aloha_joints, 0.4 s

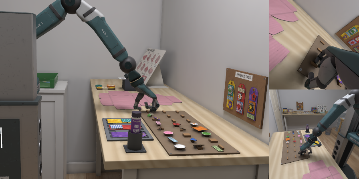R joints 97 42 100 8 0, 4 -588 2, 1 12 -99, -11 -99 -12, 24, tips 17 20 106, 16 74 108, 6 43 74. Torso joints 595. Base. Camera -1323 -286 343, 97 -18 -17, -18 -98 4
[1.691, 0.734, 1.747, 0.133, -0.006, 0.25, 0.017, 0.020, 0.106, 0.016, 0.074, 0.108, 0.006, 0.043, 0.074, 0.595, 0.000, 0.000, 0.000]

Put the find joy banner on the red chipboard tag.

[1.723, 0.709, 1.735, 0.092, -0.009, 0.17, 0.017, 0.023, 0.106, 0.017, 0.066, 0.108, 0.006, 0.043, 0.074, 0.595, 0.000, 0.000, 0.000]
